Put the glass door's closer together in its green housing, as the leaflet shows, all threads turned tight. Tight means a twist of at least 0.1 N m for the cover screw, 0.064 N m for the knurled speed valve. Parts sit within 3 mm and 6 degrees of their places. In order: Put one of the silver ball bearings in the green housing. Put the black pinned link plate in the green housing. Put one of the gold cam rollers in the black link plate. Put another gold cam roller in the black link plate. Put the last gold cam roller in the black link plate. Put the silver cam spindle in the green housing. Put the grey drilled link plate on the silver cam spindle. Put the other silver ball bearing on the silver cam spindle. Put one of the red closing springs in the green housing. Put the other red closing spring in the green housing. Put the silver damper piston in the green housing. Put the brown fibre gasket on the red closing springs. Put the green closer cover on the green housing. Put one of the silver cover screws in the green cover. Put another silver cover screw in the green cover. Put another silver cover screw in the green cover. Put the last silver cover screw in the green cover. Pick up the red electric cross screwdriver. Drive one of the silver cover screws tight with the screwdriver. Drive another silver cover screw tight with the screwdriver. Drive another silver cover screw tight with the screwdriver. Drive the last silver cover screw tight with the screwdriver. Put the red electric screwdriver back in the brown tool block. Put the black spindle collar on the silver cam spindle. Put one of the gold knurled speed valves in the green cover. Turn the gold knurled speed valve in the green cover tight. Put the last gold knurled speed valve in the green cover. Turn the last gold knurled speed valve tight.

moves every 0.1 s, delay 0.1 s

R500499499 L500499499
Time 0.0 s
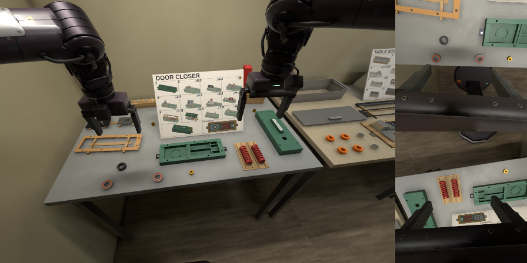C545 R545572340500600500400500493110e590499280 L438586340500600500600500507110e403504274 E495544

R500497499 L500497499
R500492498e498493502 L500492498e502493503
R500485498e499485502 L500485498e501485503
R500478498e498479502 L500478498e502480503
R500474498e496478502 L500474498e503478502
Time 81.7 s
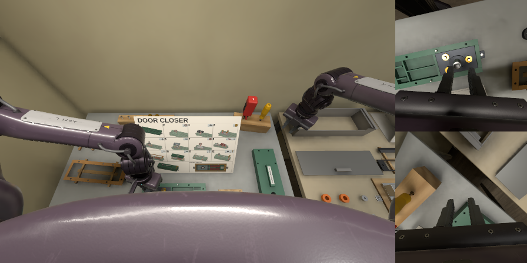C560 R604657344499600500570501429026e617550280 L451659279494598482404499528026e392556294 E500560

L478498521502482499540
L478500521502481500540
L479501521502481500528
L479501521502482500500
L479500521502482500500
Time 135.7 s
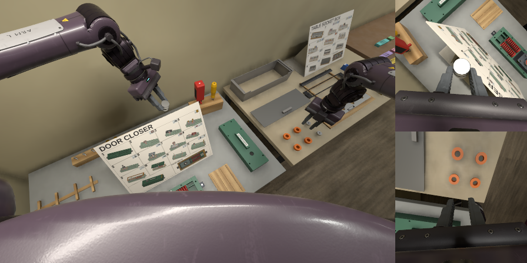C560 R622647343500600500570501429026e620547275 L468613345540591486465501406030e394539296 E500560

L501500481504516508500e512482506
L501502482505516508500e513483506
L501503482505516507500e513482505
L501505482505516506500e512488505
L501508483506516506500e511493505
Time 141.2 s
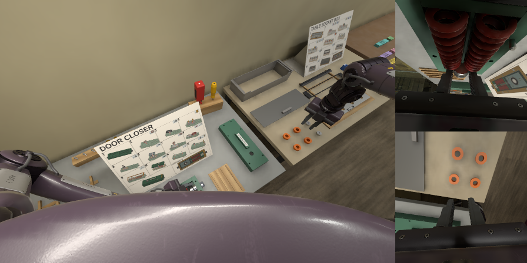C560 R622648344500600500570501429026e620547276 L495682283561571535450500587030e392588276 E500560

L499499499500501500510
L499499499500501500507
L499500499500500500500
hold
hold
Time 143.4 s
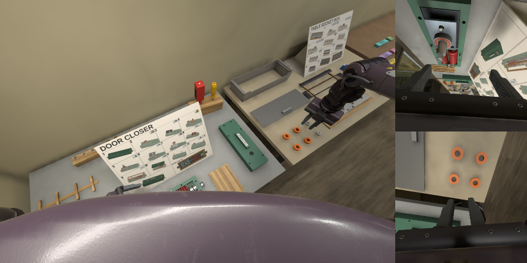C560 R622648344500600500570501429026e620547276 L446661269561571535451500587110e367548238 E500560

L449507483497501506500
L448507483495501508500
L448507483494502511500
L448508483493502513500
R500499499 L449508483492502515500
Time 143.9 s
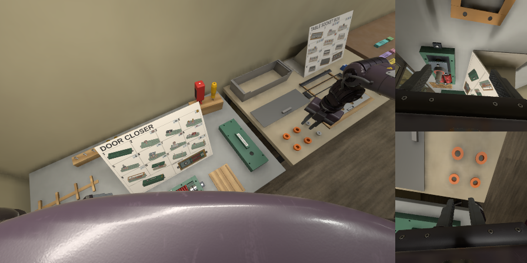C560 R622648344500600500570501429026e620547276 L418665261550582527453500588110e369535229 E500560

L452507484492502516500
L454506484491503516500
L456506485491503516500
L458505486492502517500e502498496
L460505486493502517500e501500498
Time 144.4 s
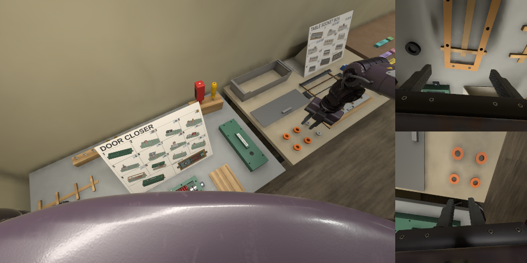C560 R622648344500600500570501429026e620547276 L391669253523597511457500590110e370528227 E500560

L464508487493502515500
L469513488494502513500
L480519493496502509500
L490522496498501505500
L496514498
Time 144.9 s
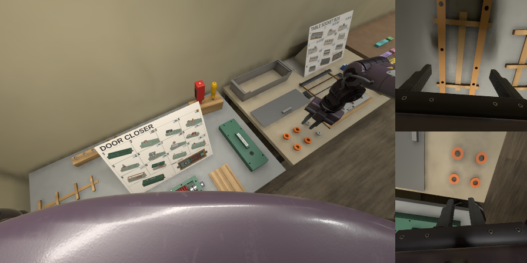C560 R622647344500600501570501429026e620547276 L376676248501600500460500592110e369532230 E500560

L499504499
hold
hold
hold
hold
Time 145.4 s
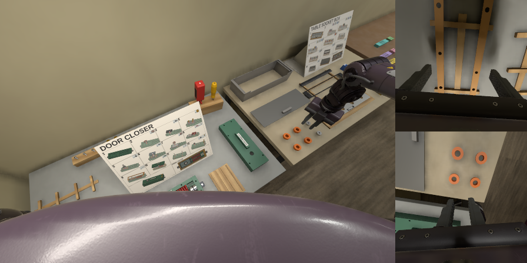C560 R622647344500600501570501429026e620547276 L375678248500600500460500592110e369535232 E500560

L501500500
hold
hold
hold
L501510497500499500500
L502520496
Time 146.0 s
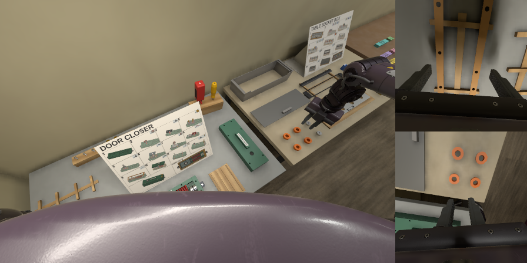C560 R622647344500600500570501429026e620547276 L375678248500600500460500592110e369535232 E500560

L501521497
L500516499
L501508499
hold
L500499498
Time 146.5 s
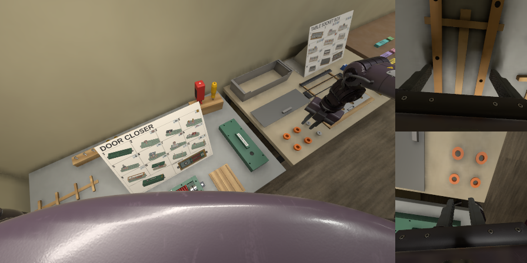C560 R622647344500600500570501429026e620547276 L376687247500600500459500591110e368543236 E500560

L500499498500500500460
L500500499500500500460
L500500500500500500460
hold
L500499499500500500460
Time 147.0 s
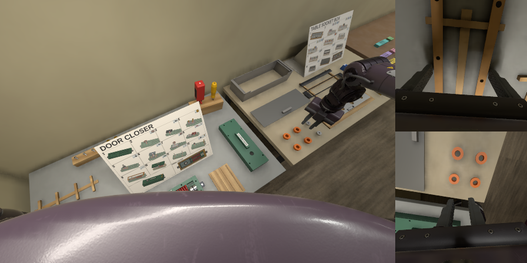C560 R622647344500600500570501429026e620547276 L376687247500600500459500591100e368543236 E500560

L500499499500500500490
L500500499500500500490
L500500499500500500490
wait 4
L503487498
L508475498
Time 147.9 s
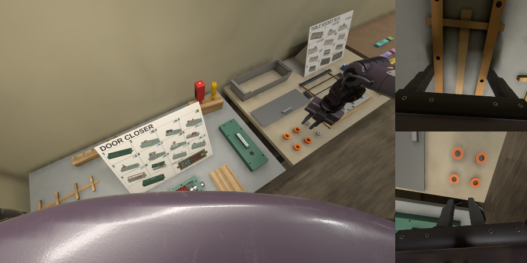C560 R622647344500600500570501429026e620547276 L376687247500600500459500591099e368543236 E500560

L521475496500502500500
L536479494500504500500
L545481492500505500500e502490493
L548482492500505500500e502496494
L542486493500504500500
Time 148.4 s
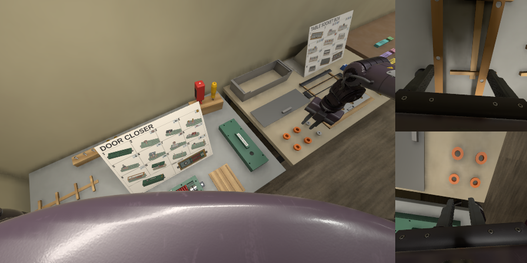C560 R622647344500600500570501429026e620547276 L393674244500600499465500594099e369534231 E500560

L532489493500503499500
L518494496500502499500
hold
L500500499
hold
hold
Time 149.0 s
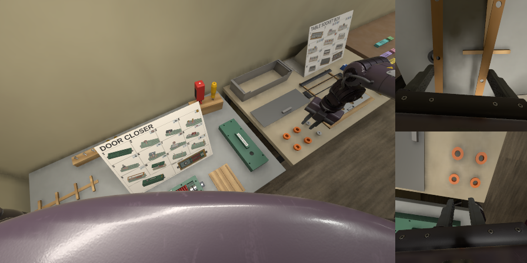C560 R622647344500600500570501429026e620547276 L404670242500600499469501595099e369533231 E500560

hold
B500499503
B499498513
B498496528
B498495542
B497493553
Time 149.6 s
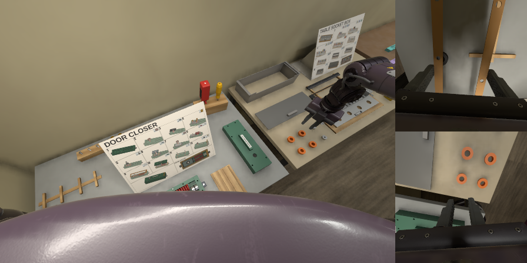C560 R622647344500600500570501429026e620547274 L404670242500600499469501595099e369533233 E500560

B496491562
B496490568
B497490571
B497491570
B496491566
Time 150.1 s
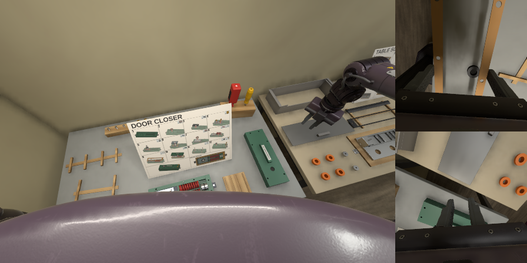C560 R622647344500600501570501429026e621547273 L404670242500600499469501595099e369533235 E500560

B496492560
B497493551
B498495539
B499497525
hold
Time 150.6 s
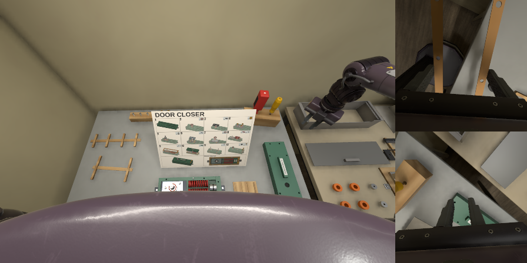C560 R622647344500600500570501429026e620547275 L404670242500600500469500595099e369533232 E500560

hold
hold
hold
hold
hold
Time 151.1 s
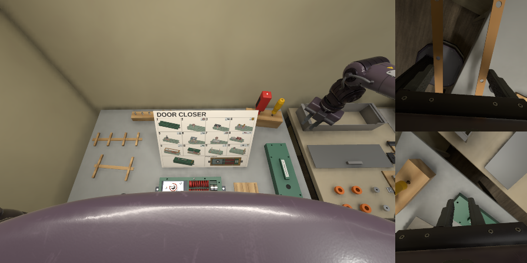C560 R622647344500600500570501429026e620547276 L404670242500600499469501595099e369533231 E500560

hold
hold
L504498511500501500500
L509496525500502500500
L515495535500503500500
L520494541500503500500
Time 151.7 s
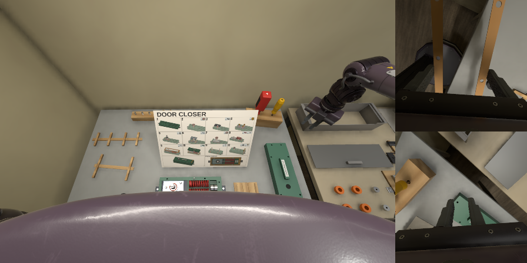C560 R622647344500600501570501429026e620547276 L406669248500600499470501595099e369534232 E500560

L525493541500503500500
L529492540500504500500
L533492536500505500500
L536492532500505500500
L540492528500504500500
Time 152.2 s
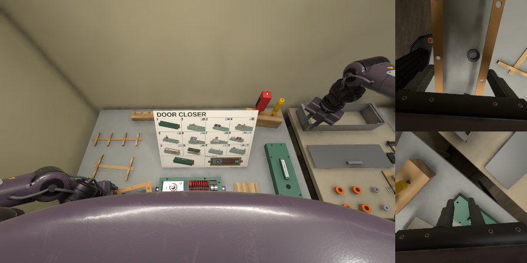C560 R622647344500600500570501429026e620547276 L421666269500600499477501597099e368549242 E500560

L543493524500504500500
L545494519500505500500e520536550
L546495515500505501500
L548496512500504501500
L550496509500504500500e539523554
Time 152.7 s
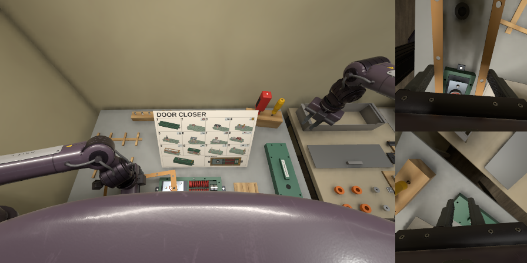C560 R622647344500600500570501429026e620547276 L445662282500600499486501599099e377569266 E500560

L550495507500504499500e545507558
L549495505500504500500e550498558
L549496503500505500500e555493553
L549496502500505500500e558487546
L544499501500504500500e554485536
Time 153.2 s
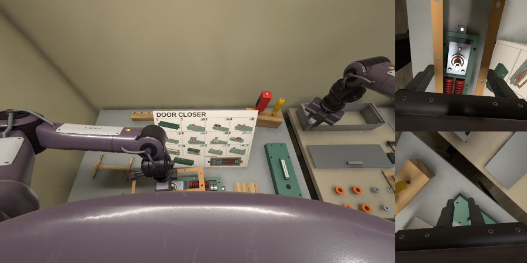C560 R622647344500600500570501429026e620547275 L473660286500600499494501600099e403573296 E500560

L537505500500503499500e547486525
L523518499500502499500e533494513
L510529499e518506503
L503531499e507516496
L499526499e500518493
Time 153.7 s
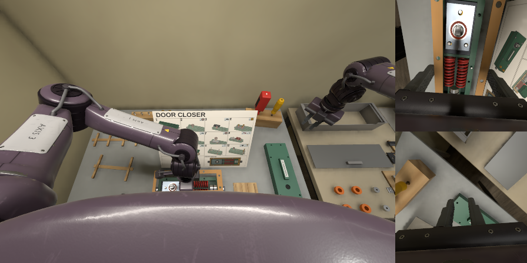C560 R622648344499600501570501429026e619547275 L489667287499600499499501600099e424570308 E500560

L498515499e498513494
hold
hold
hold
hold
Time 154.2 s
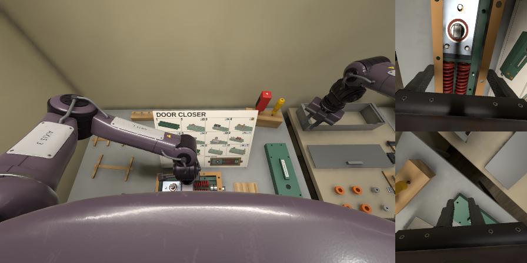C560 R622647344500600501570501429026e620547275 L490674287500600499499501600099e424575305 E500560

hold
hold
L498499499
hold
hold
hold
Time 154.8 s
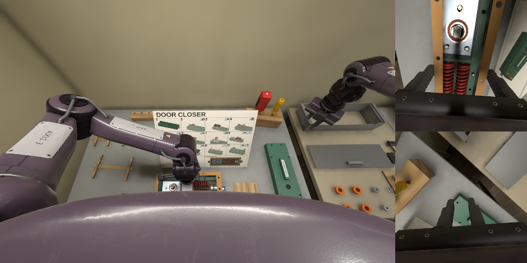C560 R622647344500600500570501429026e620547275 L490674287500600499499501600099e424575305 E500560

L500505496
L501510493500501500500
L501512491
L501511492501500500500
L500509495
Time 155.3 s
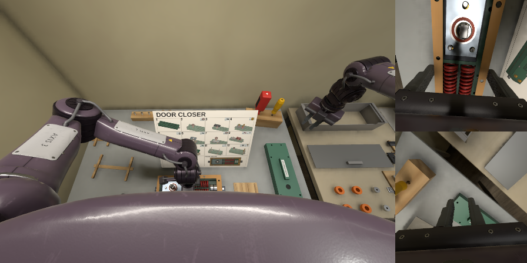C560 R622647344500600500570501429026e619547275 L490679284500600499500501600099e425577305 E500560

L499507498
L499507499
L499507499
L499504499
hold
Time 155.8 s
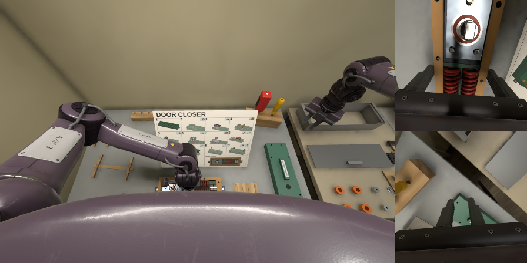C560 R622647344500600500570501429026e619547275 L490683284500600500500500600099e427580304 E500560

hold
L499500499500500500511
hold
hold
hold
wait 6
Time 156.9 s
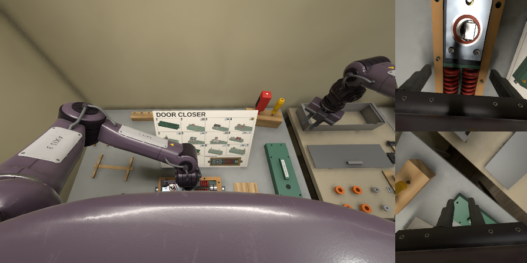C560 R622647344500600500570501429026e619547275 L490683284500600500500500600110e427580304 E500560

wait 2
R494502490500495500516 L496486502500499500500
R489506481500490500500 L491472506500496500500
R486510473500486500500 L481467513500490500500
R483512468500483500500 L471467520500486500500
R482512467500482500500 L466468525500483500500
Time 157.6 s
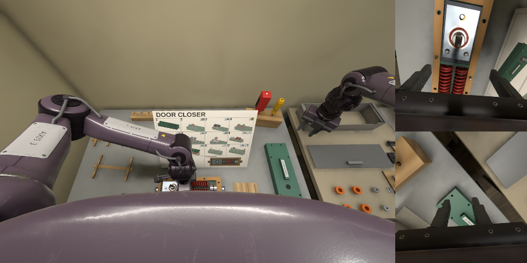C560 R617651335499600500581501442042e622547270 L484672288500600500489500599110e420574305 E500560

R482512467501482500500 L465470527500482500500
R482513467500482500500 L464472527500482500500
R482513467500482500500 L464474527500482500500
R482513467500482500500 L465478527500481500500
R483514467500482500500 L464482527500481501500
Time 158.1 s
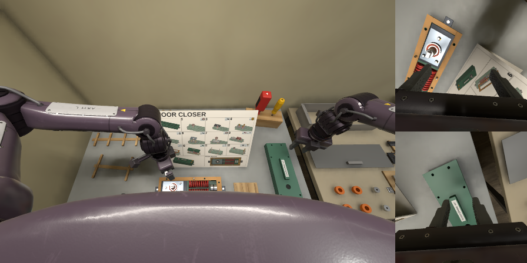C560 R608659317500600500596500473042e627548259 L466656304501600500456500590110e399561298 E500560

R484516470500483500500 L464489528500482501500
R485520473500485500500 L464495528500482500500
R490523482500490500500 L464497528500482500500
R495524491500495500500 L464499528500481500500
R498515497 L464502527500481500500
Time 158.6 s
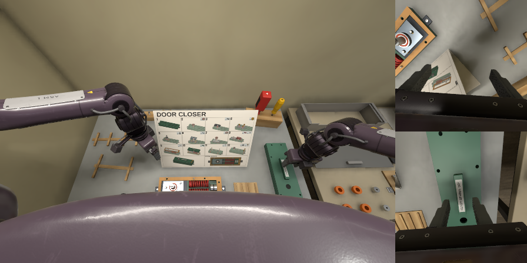C560 R601670305500600500600500499042e628551255 L447651320500600499427501568110e387555289 E500560

L464505527501482500500e495497494
L464509527501482501500
L464512526501482500500
L465514526500482500500
L466514526500482500500
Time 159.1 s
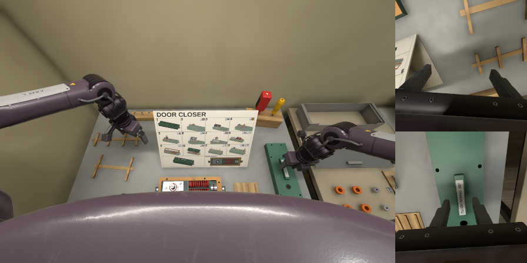C560 R600673304500600500600500500042e627552256 L427657336500600500408500538110e384555285 E500560

L471512523501485500500
L477509517501488501500
L488504508500493501500
L496500502
L500499499501500500500
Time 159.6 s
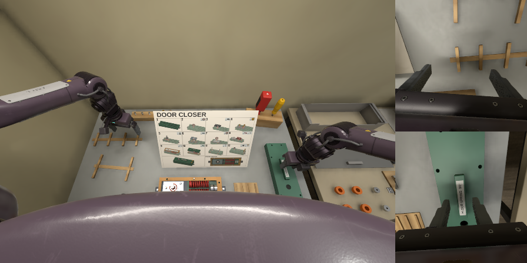C560 R601672304500600500600500500042e628552256 L415662345500600499401500517110e386558287 E500560

hold
hold
R499509499
R499518499
R500518498
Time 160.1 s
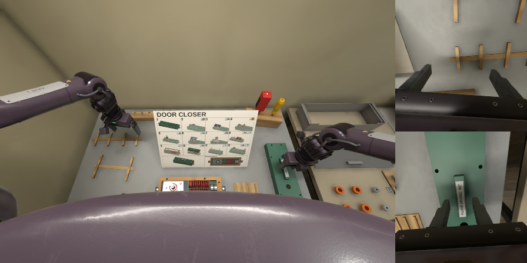C560 R600675304500600500600500500042e627552257 L416662346500600500402500517110e386558287 E500560

R500513499
R500506499
L499499498
hold
R499499499500500500460
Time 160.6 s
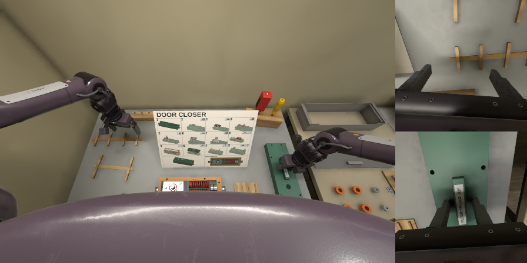C560 R601680304500600500600500500042e626555260 L415662346500600500402500517110e386558287 E500560

R499499500500500500460
R499499500501500500460
R500499499501500500464
hold
hold
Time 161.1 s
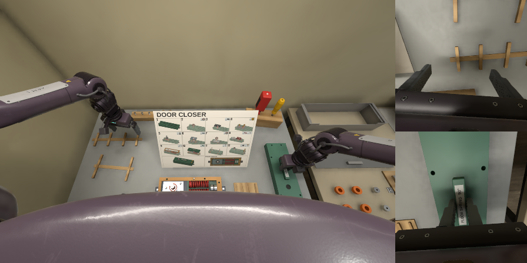C560 R601680304500600501600500500020e626554260 L415662345500600500402500517110e386558286 E500560

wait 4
R497487496
R493474492500502500500
R481468487501508500500
R468468477500513500500
R458473472500516501500
